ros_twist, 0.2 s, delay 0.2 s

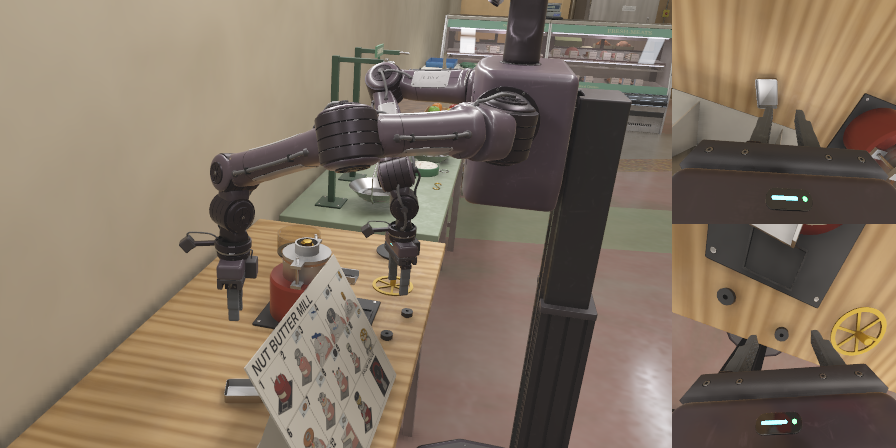R 272 -55 95, 0 0 -100, 47 -88 0, 74. L 542 318 174, 0 0 -100, 25 -97 0, 30. Base. Camera 98 1282 780, 23 -90 -37, -97 -26 3

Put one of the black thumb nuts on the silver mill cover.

right_twist: {linear: {x: -0.028, y: -0.007, z: -0.069}, angular: {x: -0.02, y: 0.00, z: 0.32}}
right_gripper: {position: 0.074}
left_twist: {linear: {x: 0.000, y: 0.000, z: 0.000}, angular: {x: 0.00, y: 0.00, z: 0.00}}
left_gripper: {position: 0.030}
cmd_vel: {linear: {x: 0.000, y: 0.000}, angular: {z: 0.00}}
